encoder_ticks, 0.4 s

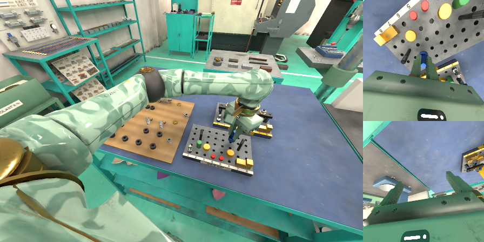R joints 133 63 -116 116 -122 82 -149, 533 -305 1059, 48 0 -87, 0 100 1, 110. L joints 93 16 -85 82 120 -112 73, 531 47 931, 0 0 -100, 50 87 0, 13. Torso joints 287. Base. Camera 155 43 1325, 59 38 -71, 54 -84 0
3561,2763,727,3372,665,2980,355,110,3103,2225,1079,2977,3411,769,2875,13,287,0,0,2048

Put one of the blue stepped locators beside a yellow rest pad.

3561,2763,727,3372,665,2981,355,110,3093,2226,1078,2977,3398,777,2870,0,287,0,0,2048
